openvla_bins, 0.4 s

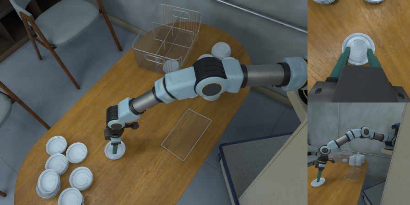R -174 191 1140, -16 57 81, -21 -82 53, 42. Camera 1096, -9 -53 -84

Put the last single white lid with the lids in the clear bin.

128 127 130 128 128 128 133
